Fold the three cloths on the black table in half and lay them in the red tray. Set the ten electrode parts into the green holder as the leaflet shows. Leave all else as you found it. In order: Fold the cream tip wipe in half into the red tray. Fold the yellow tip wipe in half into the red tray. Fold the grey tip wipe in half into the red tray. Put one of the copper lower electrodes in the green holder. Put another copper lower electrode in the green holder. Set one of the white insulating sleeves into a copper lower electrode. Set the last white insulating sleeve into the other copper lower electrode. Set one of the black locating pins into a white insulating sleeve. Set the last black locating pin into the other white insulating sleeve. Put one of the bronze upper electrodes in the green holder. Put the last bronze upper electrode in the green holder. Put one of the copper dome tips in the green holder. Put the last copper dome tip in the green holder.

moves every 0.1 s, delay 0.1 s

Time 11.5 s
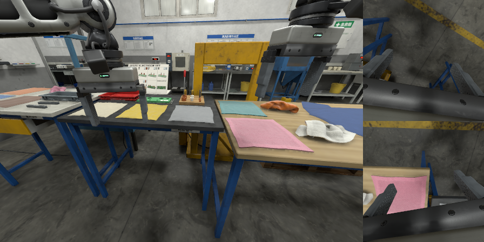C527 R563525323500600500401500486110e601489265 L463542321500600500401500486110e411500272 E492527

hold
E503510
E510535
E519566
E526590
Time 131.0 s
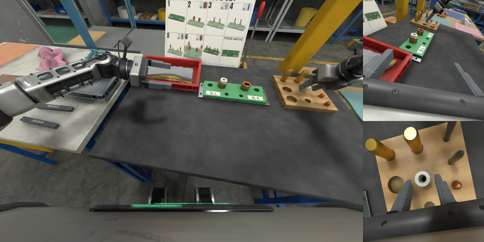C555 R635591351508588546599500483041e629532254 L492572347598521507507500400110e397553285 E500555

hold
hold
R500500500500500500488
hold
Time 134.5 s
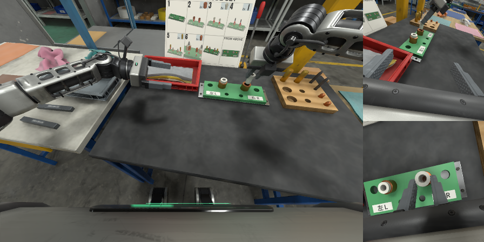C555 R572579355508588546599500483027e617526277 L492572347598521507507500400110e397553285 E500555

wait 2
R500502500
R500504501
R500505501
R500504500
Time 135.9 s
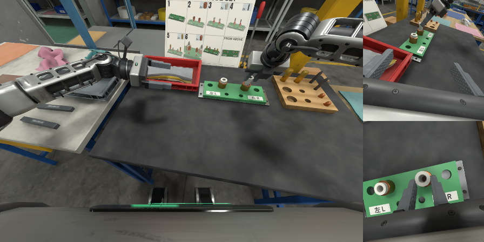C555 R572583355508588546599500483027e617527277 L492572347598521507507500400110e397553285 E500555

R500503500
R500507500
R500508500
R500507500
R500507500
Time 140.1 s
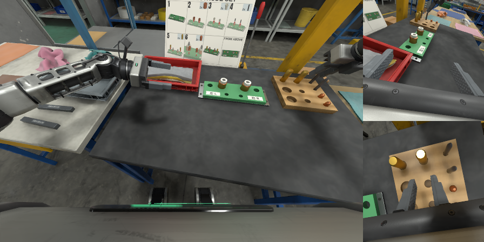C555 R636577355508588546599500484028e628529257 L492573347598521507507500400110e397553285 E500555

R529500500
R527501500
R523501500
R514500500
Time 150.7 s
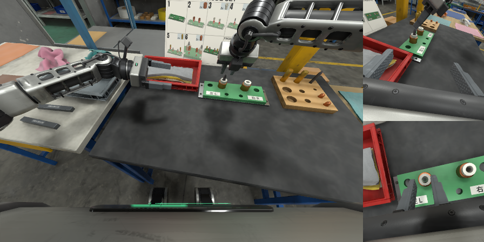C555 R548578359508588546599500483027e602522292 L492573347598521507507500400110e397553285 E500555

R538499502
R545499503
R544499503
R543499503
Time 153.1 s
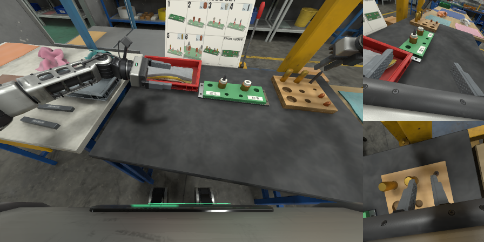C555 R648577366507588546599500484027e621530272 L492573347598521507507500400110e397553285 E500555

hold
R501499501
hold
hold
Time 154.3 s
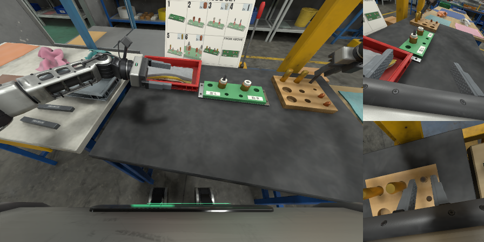C555 R653584366508588546599500483027e619533275 L492573347598521507507500400110e397553285 E500555

hold
hold
hold
R500500500499500500487
hold
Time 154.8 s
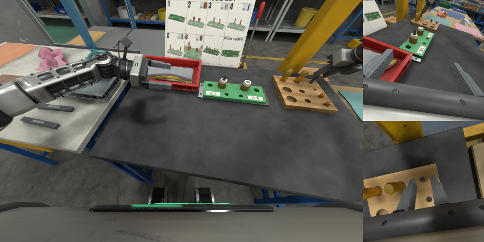C555 R653585366508588546599500483027e619534275 L492573347598521507507500400110e397553285 E500555

hold
hold
R500500500501501500492
hold
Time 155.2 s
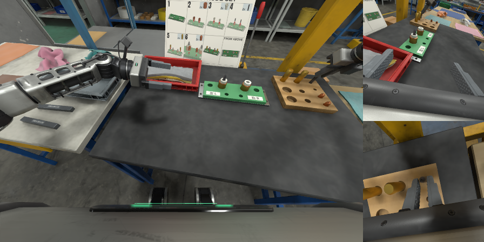C555 R653585366508589546599500483011e619534275 L492573347598521507507500400110e397553285 E500555

R500500499500500500500
R500500500
hold
hold
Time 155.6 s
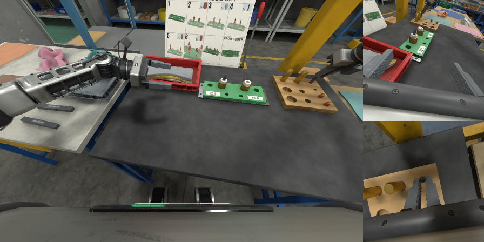C555 R653585366508588546599500483010e619534275 L492573347598521507507500400110e397553285 E500555

hold
R500495500
R500490500
R500488499
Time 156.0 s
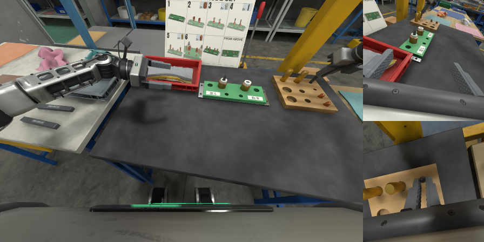C555 R653584366508588546599500483010e619533275 L492573347598521507507500400110e397553285 E500555

R500488498
R498486492
R495485484e514490478
R491486478
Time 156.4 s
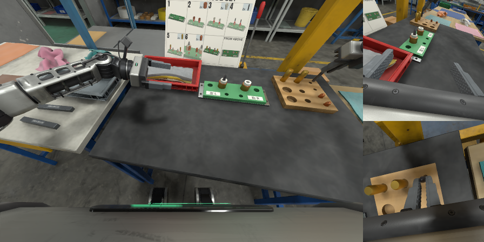C555 R652578364508588546599500483010e621531273 L492573347598521507507500400110e397553284 E500555

R487488478
R482490484
R477492490
R471493493
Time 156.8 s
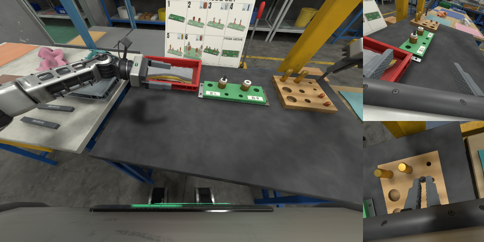C555 R646573356508588546599500483010e627529261 L492573347598521507507500400110e397553285 E500555

R467493494
R463494494
R460496494
R459497495
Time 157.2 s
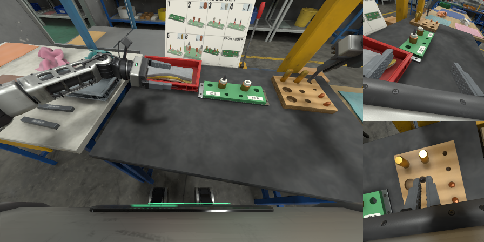C555 R631571353508588546598500483010e628528256 L492573347598521507507500400110e397553285 E500555

R458497496
R457498498
R454500499e496494510
R451501502
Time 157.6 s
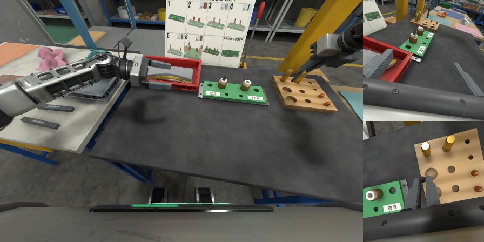C555 R612570351508588546598500483010e628528257 L492573347598521507507500400110e397553285 E500555

R449500504
R450501505
R452501506
R456501506
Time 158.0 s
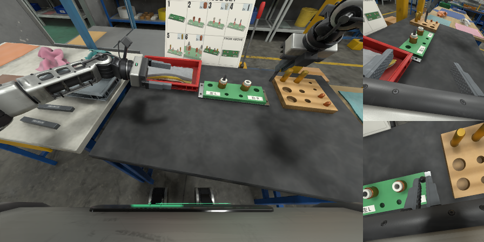C555 R590570353509588546599499483010e625526265 L492573347598521507507500400110e397553285 E500555

R461501505e486493522
R468503504
R476504503
R487503502
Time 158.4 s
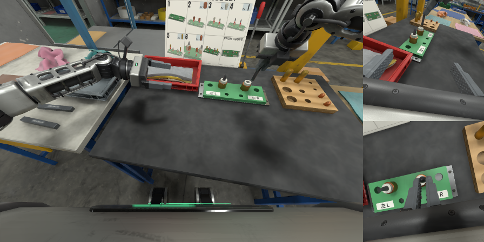C555 R575571355509588546599499483010e619523275 L492573347598521507507500400110e397553285 E500555

hold
hold
hold
hold
R500503500
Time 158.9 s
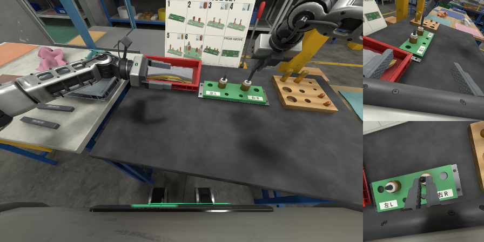C555 R572571355508588546599500483010e617523277 L492573347598521507507500400110e397553285 E500555

R500505500
R500505500
R500504500
R500503500
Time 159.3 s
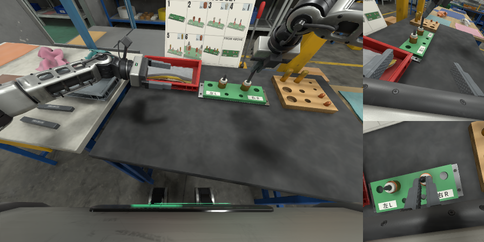C555 R572573355508589546599500483010e617524277 L492573347598521507507500400110e397553285 E500555

R500503500
R500503500
hold
R501501500
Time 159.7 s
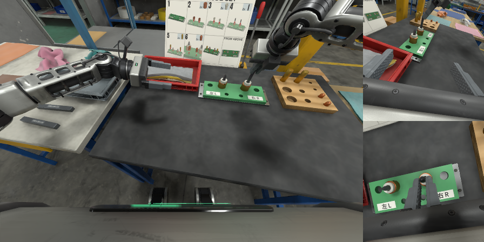C555 R572574355508588546599500483010e617524277 L492573347598521507507500400110e397553285 E500555

hold
R500500500
hold
R500501500
R500504500
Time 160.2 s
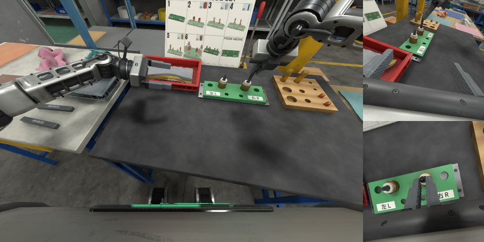C555 R573575355508588546599500483010e617524277 L492573347598521507507500400110e397553285 E500555

R500508500
R500510500
R500510500
R500508500
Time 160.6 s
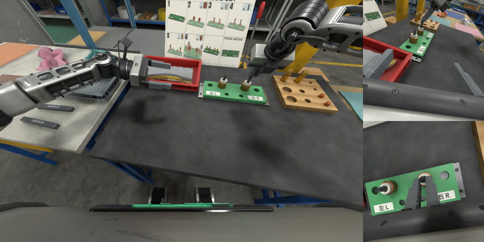C555 R573579355508588546599500483010e617526277 L492573347598521507507500400110e397553285 E500555

R500508500
R500508500
R500507500
R500506500
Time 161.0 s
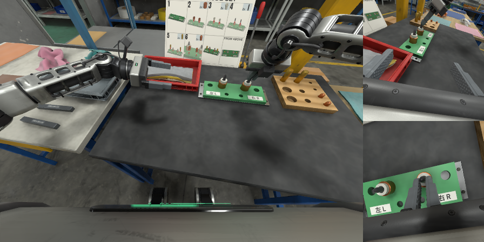C555 R573582355508589546599500483010e617527278 L492573347598521507507500400110e397553285 E500555

R500506500
R500505500
R500504500
R500504500
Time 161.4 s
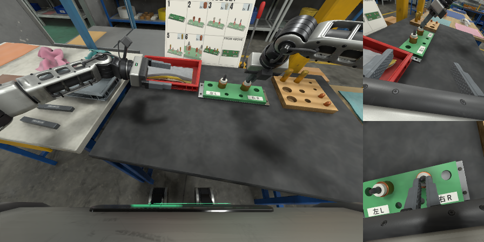C555 R573584355508588546599500483010e617528278 L492573347598521507507500400110e397553285 E500555

R500504500
R500503500
R500502500
hold
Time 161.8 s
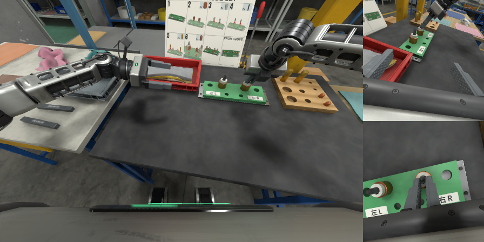C555 R573585355508588546599500483010e617528278 L492573347598521507507500400110e397553285 E500555

hold
R500500500500500500518
hold
R500499500
R500498500
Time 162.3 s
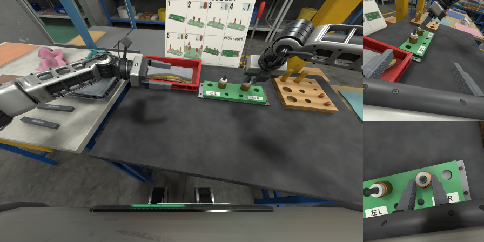C555 R573586355509588546599499483028e617529278 L492573347598521507507500400110e397553285 E500555

R500494500
R500490500
R500483500
R500480500e499490500
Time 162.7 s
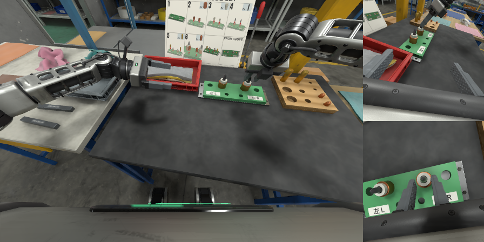C555 R573581355508588546599499483028e617527277 L492573347598521507507500400110e397553285 E500555

R500486500
hold
R500500500
hold
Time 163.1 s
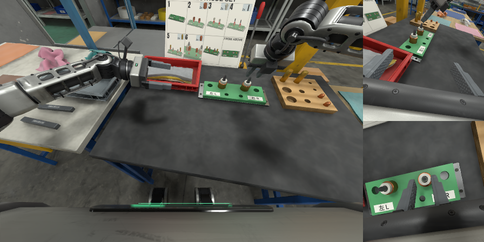C555 R573578355508588546599500483028e617525277 L492573347598521507507500400110e397553285 E500555

R503500501
R518500506
R534500510500500500503
R540500511
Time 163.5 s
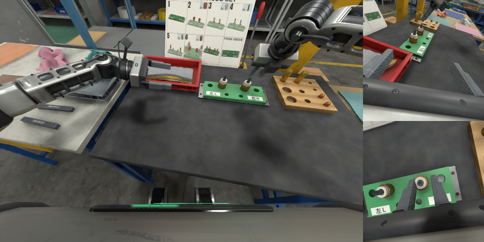C555 R578578357509588546598499483031e618526276 L492573347598521507507500400110e397553285 E500555

R538500511
R536500511
R535501510500500500503
R533500509
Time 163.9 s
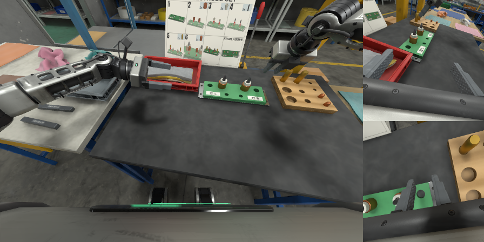C555 R596578362508589546599500483034e621528271 L492573347598521507507500400110e397553285 E500555

R531499509
R528500509
R527501508500500500503
R525500508
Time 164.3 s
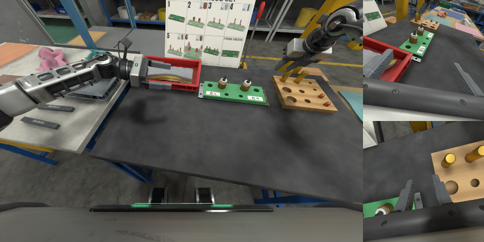C555 R608578366508589546599500483037e622528271 L492573347598521507507500400110e397553285 E500555

R523500507e498497503
R521500506
R520500506
R518502505
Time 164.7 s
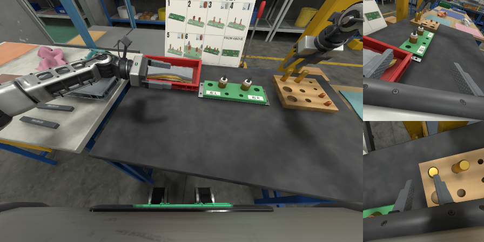C555 R618577369508589546599500483037e621527272 L492572347598521507507500400110e397553285 E500555

R514503504
R508502502
hold
R500500500
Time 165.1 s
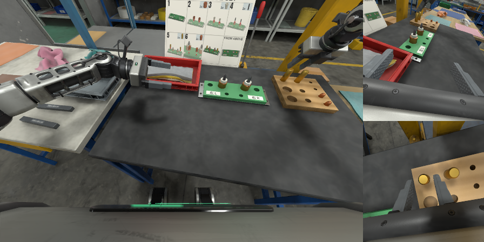C555 R623578370508589546599500483037e620528273 L492572347598521507507500400110e397553285 E500555

hold
R500501500
R500507501
R500513501
R499514500
R499512500
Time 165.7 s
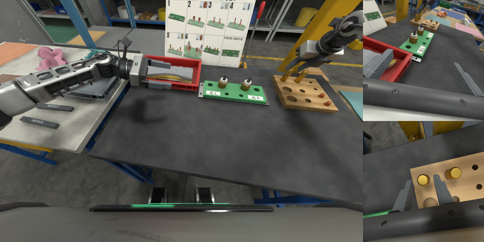C555 R623582370508589546599500483037e620529273 L492572347598521507507500400110e397553285 E500555

R500510500
R500508500
R500505500
R500503500
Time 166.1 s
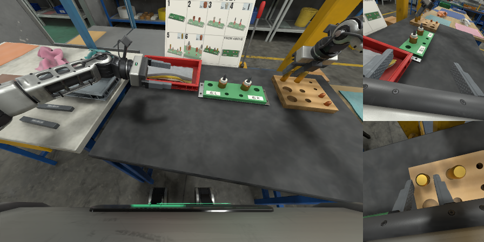C555 R622586370508589546599500483037e620531273 L492572347598521507507500400110e397553285 E500555

R500502500
hold
hold
hold
R500500500500500500488
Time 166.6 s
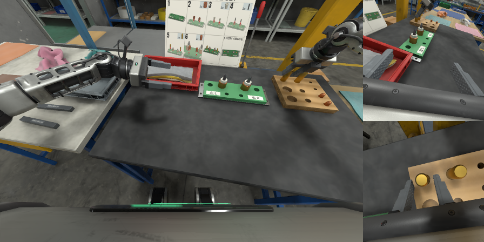C555 R622586370508588546599500483037e620531273 L492572347598521507507500400110e397553285 E500555

hold
hold
hold
R500500500500500500488
hold
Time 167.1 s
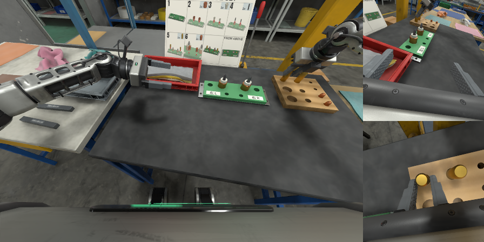C555 R622586370508588546599500483022e620531273 L492572347598521507507500400110e397553285 E500555

hold
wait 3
R500495500
R500491500
R500487501
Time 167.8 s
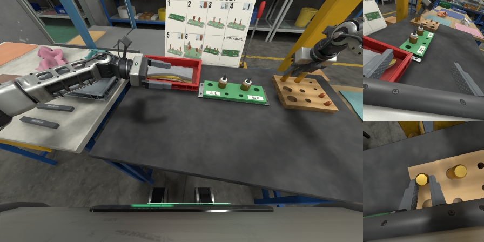C555 R622586370508589546599500483022e620531273 L492572347598521507507500400110e396553285 E500555

R498486500
R489484500
R480485499
R470489499
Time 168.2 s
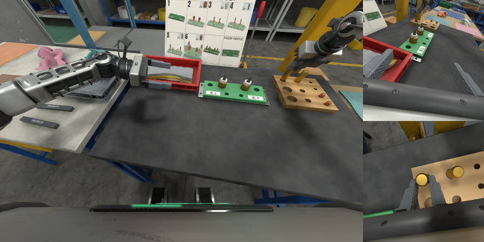C555 R621580370508589546599500483022e620529273 L492572347598521507507500400110e396553285 E500555

R463493499
R456496498
R451496498e493492509
R447497499
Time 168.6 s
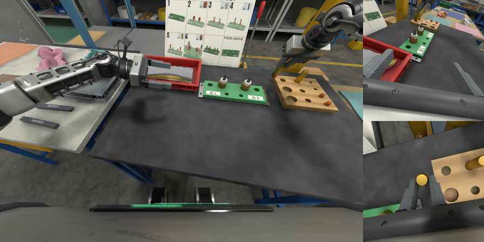C555 R605577370508589546599500483022e619527275 L492572347598521507507500400110e396553285 E500555

R446497499
R449499499
R452499499
R454499500
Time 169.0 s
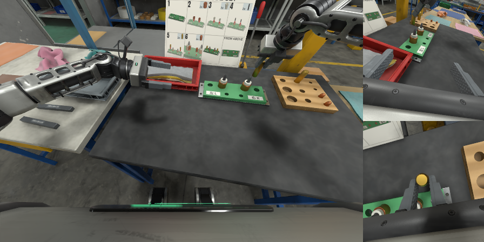C555 R582577369508588546599500483022e614525281 L492572347598521507507500400110e397553285 E500555

R456499502
R458499503
R459500504
R461500504e476494517
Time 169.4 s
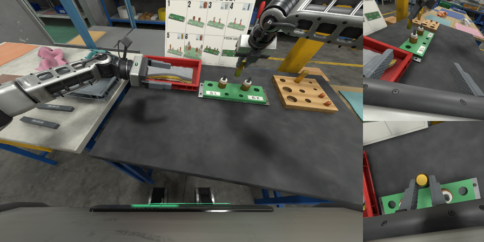C555 R563577370508589546599500483022e605524290 L492572347598521507507500400110e397553285 E500555

R464500504
R467499502
R470500499
R474502493
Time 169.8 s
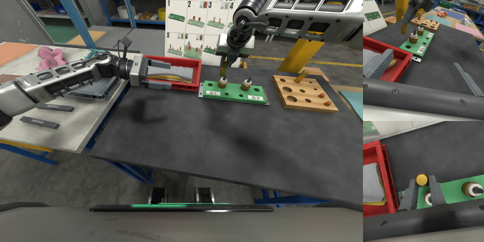C555 R545577371508589546599500483022e593522298 L492572347598521507507500400110e397553285 E500555

R478503486
R483505482
R487506481
R492507485
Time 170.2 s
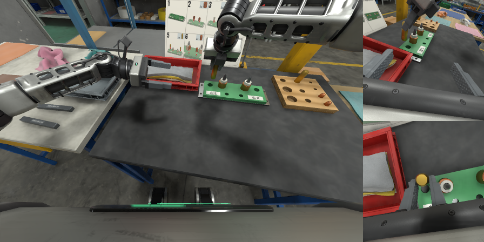C555 R537578366508588546599500483022e591523299 L492572347598521507507500400110e397553285 E500555

R497507491
R499505496
hold
hold
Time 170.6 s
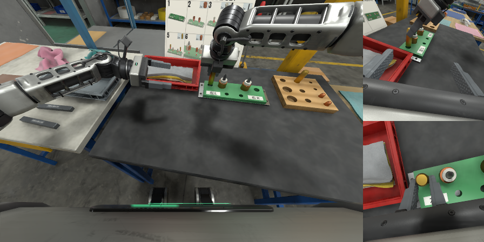C555 R535581362508589546599500483022e591524299 L492572347598521507507500400110e397553285 E500555

hold
R500501500
R500503499
R500504499
R500503500
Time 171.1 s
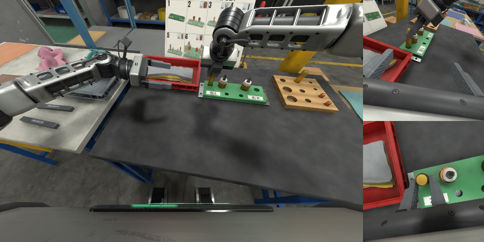C555 R535582362508589546599500483022e591524299 L492572347598521507507500400110e397553285 E500555

R500503500
R500502500
R500502500
R500502500
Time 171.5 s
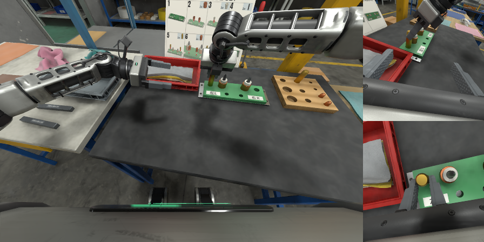C555 R535584362508589546599500483022e591525299 L492572347598521507507500400110e397553285 E500555

hold
hold
hold
R500503499
R500506499
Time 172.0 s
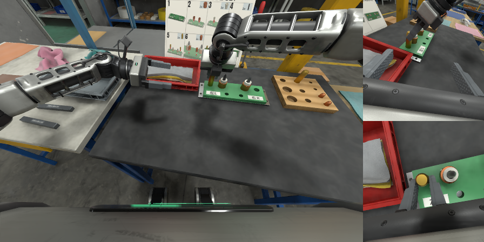C555 R535585362508589546599500483022e591525299 L492572347598521507507500400110e397553285 E500555

R500505500
R500502500
hold
hold
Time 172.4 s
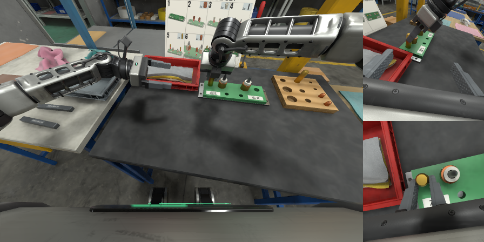C555 R535587362508588546599500483022e591526299 L492572347598521507507500400110e397553285 E500555

R500500500500500500514
hold
R500499500
R500498500
